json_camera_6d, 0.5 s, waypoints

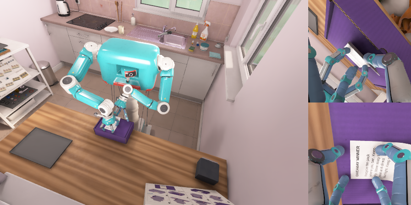R -301 171 1034, -9 69 72, 86 -31 41, 69, tips 0 -41 123, 42 0 123, 0 41 123, -37 0 123. L -277 97 1076, -43 90 9, 13 -4 99, 22, tips 0 18 122, 96 0 109, 0 -17 123, -96 0 109. Base. Camera 1840, 10 -69 -72
{"right": {"position": [-0.301, 0.171, 1.034], "rotation": [-0.507, -0.655, 0.561, 0.857, -0.313, 0.409], "gripper": 0.069, "thumb": [0.000, -0.041, 0.123], "index": [0.042, 0.000, 0.123], "middle": [0.000, 0.041, 0.123], "ring": [-0.037, 0.000, 0.123]}, "left": {"position": [-0.277, 0.097, 1.076], "rotation": [-0.896, -0.433, 0.102, 0.131, -0.036, 0.991], "gripper": 0.022, "thumb": [0.000, 0.018, 0.122], "index": [0.096, 0.000, 0.109], "middle": [0.000, -0.017, 0.123], "ring": [-0.096, 0.000, 0.109]}, "base": [0.000, 0.000, 0.000]}

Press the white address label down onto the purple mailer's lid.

{"right": {"position": [-0.308, 0.184, 1.045], "rotation": [-0.495, -0.667, 0.556, 0.862, -0.296, 0.412], "gripper": 0.067, "thumb": [0.000, -0.041, 0.123], "index": [0.037, 0.000, 0.123], "middle": [0.000, 0.041, 0.123], "ring": [-0.054, 0.000, 0.124]}, "left": {"position": [-0.274, 0.085, 1.079], "rotation": [-0.892, -0.440, 0.101, 0.134, -0.043, 0.990], "gripper": 0.022, "thumb": [0.000, 0.018, 0.123], "index": [0.097, 0.000, 0.108], "middle": [0.000, -0.017, 0.123], "ring": [-0.096, 0.000, 0.109]}, "base": [0.000, 0.000, 0.000]}
